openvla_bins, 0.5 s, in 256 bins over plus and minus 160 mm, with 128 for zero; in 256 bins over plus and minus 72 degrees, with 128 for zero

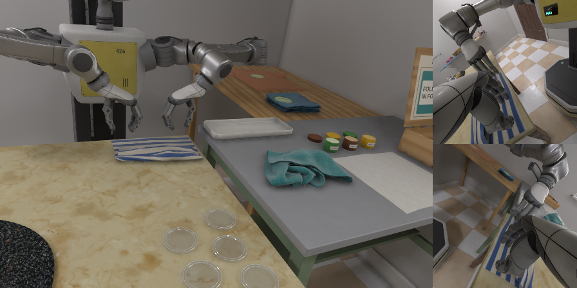R -298 -58 1018, -12 89 44, 92 -6 38, 38, tips 14 23 134, 25 78 135, 7 78 136, -11 78 131. L -127 -70 1090, -13 89 44, 92 -5 39, 37, tips 14 -24 134, 25 -77 136, 7 -78 135, -11 -78 131. Base. Camera 1245, 13 -89 -44

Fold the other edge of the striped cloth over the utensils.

129 158 143 127 131 130 94 128 128 128 128 128 128 128 128 128 128 128 128 130 160 139 128 131 129 92 128 128 128 128 128 128 128 128 128 128 128 128 128 128 128
